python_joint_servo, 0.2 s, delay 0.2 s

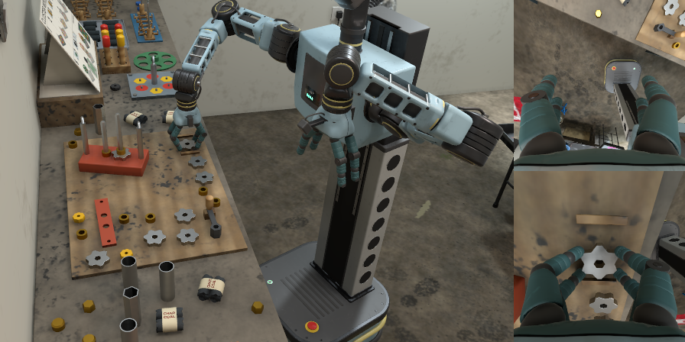R joints 101 90 -124 125 -103 72 54, 343 -358 27, 0 0 -100, -96 28 0, 40, tips 19 -28 130, 19 28 131, -19 29 131, -19 -29 131. L joints 138 66 -104 109 -61 112 -44, 376 294 364, 0 0 -100, 0 -100 0, 112, tips 19 66 131, 19 -66 131, -19 -66 131, -19 66 131. Torso joints 641. Base. Camera 1104 984 1051, -50 -64 -59, -81 58 6
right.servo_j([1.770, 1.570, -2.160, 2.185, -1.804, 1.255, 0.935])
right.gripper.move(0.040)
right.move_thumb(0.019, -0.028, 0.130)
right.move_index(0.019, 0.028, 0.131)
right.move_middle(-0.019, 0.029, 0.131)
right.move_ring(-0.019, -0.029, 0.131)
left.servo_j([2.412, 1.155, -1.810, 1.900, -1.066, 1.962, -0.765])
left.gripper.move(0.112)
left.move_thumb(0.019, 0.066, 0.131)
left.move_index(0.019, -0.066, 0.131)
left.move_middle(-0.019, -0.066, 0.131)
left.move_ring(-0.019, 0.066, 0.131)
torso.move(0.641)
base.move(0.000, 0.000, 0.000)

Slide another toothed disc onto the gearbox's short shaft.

right.servo_j([1.836, 1.524, -2.067, 2.119, -1.682, 1.370, 0.751])
right.gripper.move(0.025)
right.move_thumb(0.019, -0.014, 0.127)
right.move_index(0.019, 0.005, 0.124)
right.move_middle(-0.019, 0.005, 0.124)
right.move_ring(-0.019, -0.006, 0.124)
left.servo_j([2.412, 1.156, -1.810, 1.900, -1.066, 1.962, -0.766])
